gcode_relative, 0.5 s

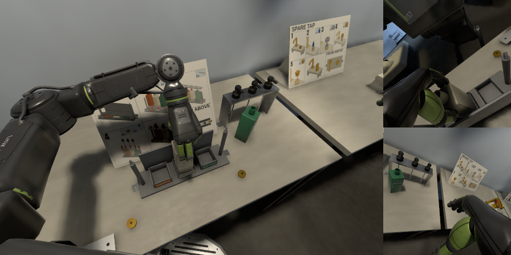R 381 -394 314, 0 0 -100, 100 0 0, 96, tips 15 -12 123, 21 106 124, 4 106 125, -13 107 122, -28 104 102. L 365 72 147, 0 0 -100, 88 47 0, 46, tips 15 -14 124, 24 -75 126, 7 -75 125, -10 -43 56, -22 -42 51. Base. Head 7 50. Camera 99 7 569, 64 8 -77, 12 -99 0

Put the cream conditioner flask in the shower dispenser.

T2 G91 G1 X0.5 Y0.0 Z-12.8 A0.0 B0.0 C0.0 S31.0
